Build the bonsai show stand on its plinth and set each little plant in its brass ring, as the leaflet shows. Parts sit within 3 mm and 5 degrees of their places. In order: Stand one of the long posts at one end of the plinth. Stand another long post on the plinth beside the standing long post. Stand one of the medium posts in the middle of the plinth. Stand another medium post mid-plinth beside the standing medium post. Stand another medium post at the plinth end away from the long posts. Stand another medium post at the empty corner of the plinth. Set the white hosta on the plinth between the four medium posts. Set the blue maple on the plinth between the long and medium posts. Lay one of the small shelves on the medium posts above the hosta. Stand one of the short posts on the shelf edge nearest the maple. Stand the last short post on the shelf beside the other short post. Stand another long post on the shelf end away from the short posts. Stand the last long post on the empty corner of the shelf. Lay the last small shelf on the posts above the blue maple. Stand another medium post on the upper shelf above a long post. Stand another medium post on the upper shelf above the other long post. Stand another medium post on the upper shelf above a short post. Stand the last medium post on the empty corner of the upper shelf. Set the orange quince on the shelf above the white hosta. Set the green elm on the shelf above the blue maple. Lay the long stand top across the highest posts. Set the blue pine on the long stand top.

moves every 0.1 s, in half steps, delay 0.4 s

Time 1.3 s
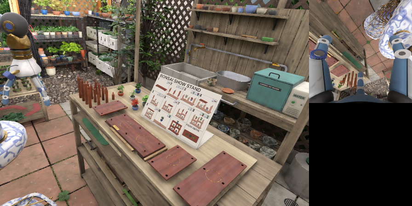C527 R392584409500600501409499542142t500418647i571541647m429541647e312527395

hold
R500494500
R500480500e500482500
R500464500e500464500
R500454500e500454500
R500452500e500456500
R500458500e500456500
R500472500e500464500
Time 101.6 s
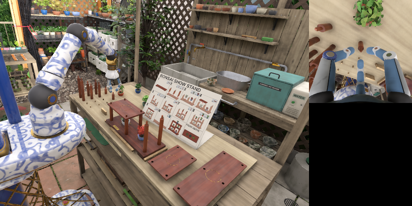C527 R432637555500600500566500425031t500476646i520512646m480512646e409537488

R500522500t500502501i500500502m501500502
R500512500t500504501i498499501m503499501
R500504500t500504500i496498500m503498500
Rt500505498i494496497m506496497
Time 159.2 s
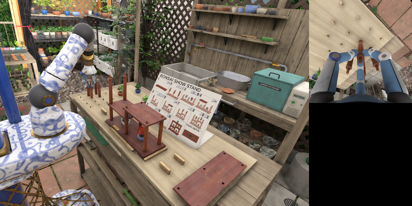C527 R395627550500600500425500566013t500486645i512507645m487507645e419533479

R513380440
R515380439499502502500
R515382439497502500500
R521386433497504500500
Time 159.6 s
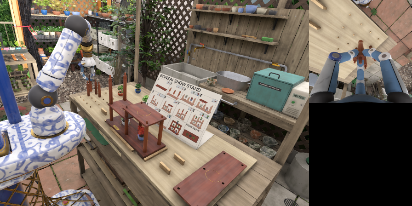C527 R397608541500600501425500567013t500486645i512507645m487507645e415522464

R527388426
R539402415497502500500
R550416408497502500500
R558436402497504500500
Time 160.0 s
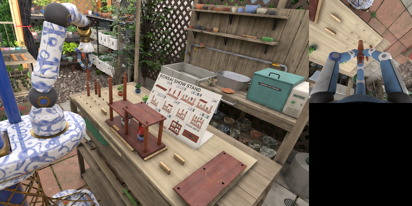C527 R400587530500600501426500567013t500486645i512507645m487507645e406515451

R569452396
R577470392
R583486392497502500500
R586494392497504500500
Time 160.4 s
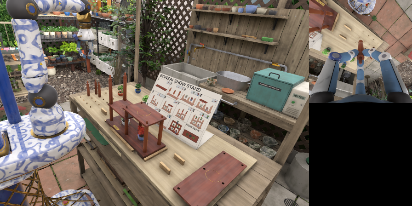C527 R410566510500600501428499569013t500486645i512507645m487507645e376512436

R587498393
R587500393497504497500e506500502
R587502393e515498505
R587502393e527496502
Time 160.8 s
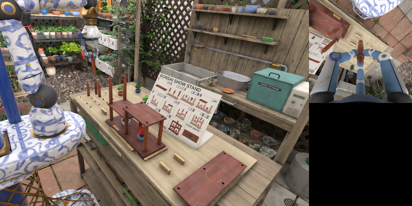C527 R427562488499600501429499570013t500486645i512507645m487507645e369513433

R587502393497502500500e540492500
R589502394497504500500e550492501
R590504398
R595508402497504497500
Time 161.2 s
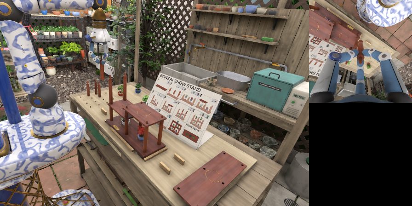C527 R445562467500600501430499571013t500486645i512507645m487507645e372512433

R598512405
R603518412
R609522417498502499500
R612528425498504499500
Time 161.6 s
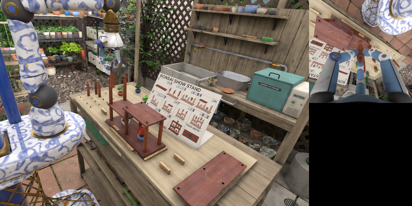C527 R463563446499600501432499573013t500486645i512507645m487507645e384511433

R610530434
R597530446
R579528460498502499500
R550526479
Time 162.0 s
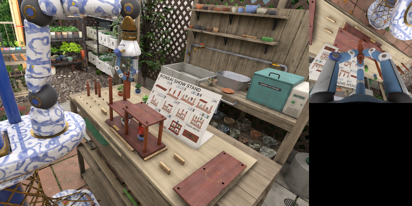C527 R485567430499600501433499574013t500486645i512507645m487507645e405513430

R524524494
R507518501
R503512503498500499500
hold
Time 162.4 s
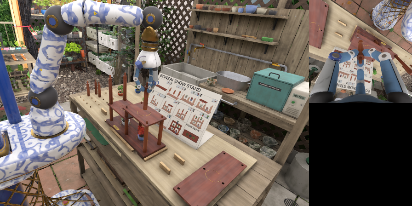C527 R501573421499600501434499575013t500486645i512507645m487507645e421518427

R502502501
R500500500
hold
hold
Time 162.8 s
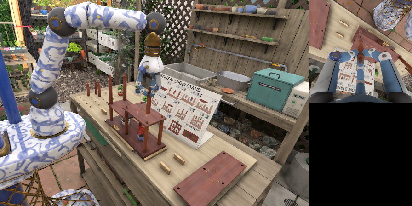C527 R502575422500600500434500575013t500486645i512507645m487507645e422518427

R500508494
R496518489
R495530488
R497538492
R501536498
R502530504
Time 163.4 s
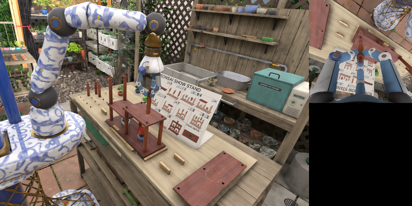C527 R502577421500600500434500575013t500486645i512507645m487507645e421518427

R502522507
R500516506
R502512501
R500510497
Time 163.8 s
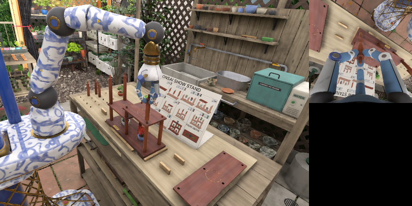C527 R502584420500600500434500575013t500486645i512507645m487507645e421518427

hold
hold
hold
R500500500t500511495i487491492m514492492
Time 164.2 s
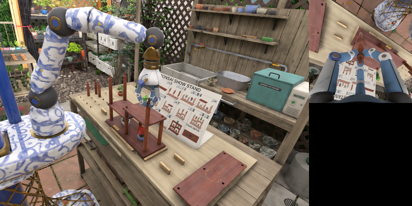C527 R502587421500600500434500575013t500486645i512507645m487507645e422518427

R500498500t500504499i495497498m505497498
Rt500499500i501500500m499500500
Ri501501500m499501500
Rt500498499i501501499m499501499
Rt500498499i501501499m498501499
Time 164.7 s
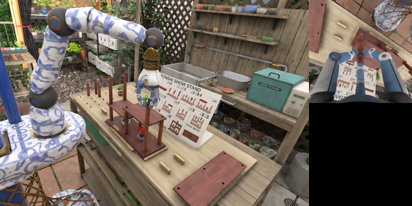C527 R502587420500600500434500575014t500485646i513507646m487507646e422518427

Rt500494500i505503500m495503500
Rt500491501i508504501m492505501
Ri507504501
hold
hold
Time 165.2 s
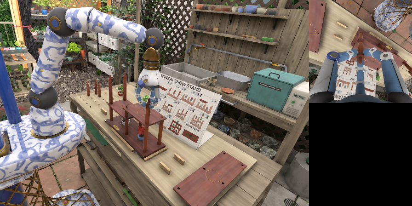C527 R502587420500600500434500575020t500482645i515509645m484509645e422518427

R500488500t500499500
R499474502
R495448509i501500500
R489428522
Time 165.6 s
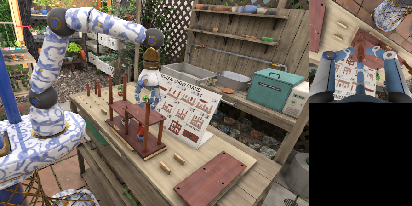C527 R502587420500600500434500575036t500474646i522513646m477513646e422518427

R473426553
R456438584
R444458608
R439478616
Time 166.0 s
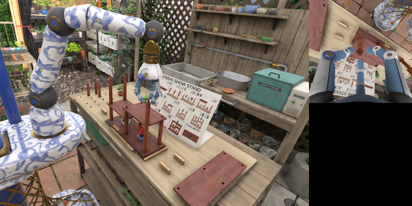C527 R501577422500600500434500575037t500474646i523513646m477513646e420517428

R438492621
R438498618503500500500
R436500619
R436500619
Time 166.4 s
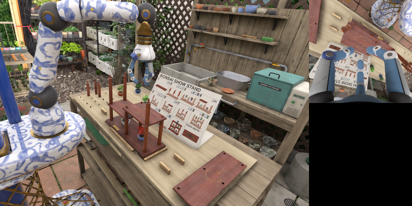C527 R490568443500600499434501575037t500474646i523513646m477513646e410514432

R438500621
R439500619
R438500618
R438500618
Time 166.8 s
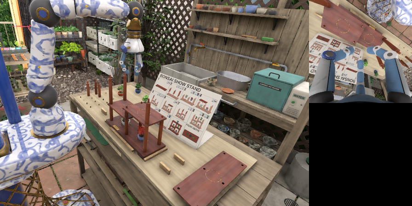C527 R477568467501600500434501575037t500474646i523513646m477513646e402512436

R438500621
R438500621
R436502619
R436502619
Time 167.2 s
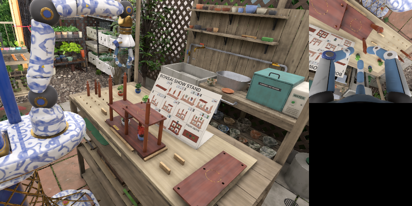C527 R463568492500600499434501575037t500474646i523513646m477513646e402513440

R436508617e535522554
R435518615
R431534607
R428550599503500500500
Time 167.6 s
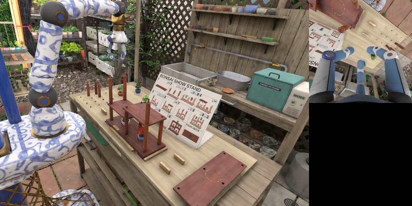C527 R452568514500600499434501575037t500474646i523513646m477513646e406514446

R427568588
R427582575
R429596560
R433604547
